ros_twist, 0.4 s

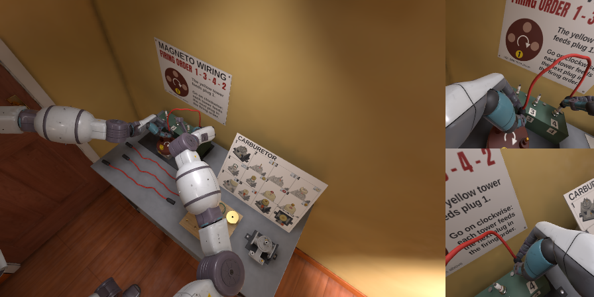R 880 244 174, 34 67 -66, 85 -52 -10, 3, tips 21 43 153, 24 75 156, 9 56 78. L 769 364 137, 50 -55 -67, -72 -69 3, 3, tips 21 -41 153, 24 -75 155, 9 -55 78. Base. Camera 454 -230 953, 45 34 -83, 68 -73 8

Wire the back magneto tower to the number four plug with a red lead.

right_twist: {linear: {x: 0.003, y: 0.004, z: -0.049}, angular: {x: 0.00, y: 0.00, z: 0.00}}
right_gripper: {position: 0.000}
right_thumb: {thumb_x: 0.000, thumb_y: 0.017, thumb_z: -0.006}
right_index: {index_x: 0.001, index_y: -0.015, index_z: -0.005}
right_middle: {middle_x: 0.000, middle_y: 0.000, middle_z: 0.003}
left_twist: {linear: {x: 0.003, y: -0.005, z: -0.049}, angular: {x: 0.00, y: 0.00, z: 0.00}}
left_gripper: {position: 0.000}
left_thumb: {thumb_x: 0.000, thumb_y: -0.014, thumb_z: -0.005}
left_index: {index_x: 0.004, index_y: 0.014, index_z: -0.005}
left_middle: {middle_x: 0.000, middle_y: 0.000, middle_z: 0.000}
cmd_vel: {linear: {x: 0.000, y: 0.000}, angular: {z: 0.000}}
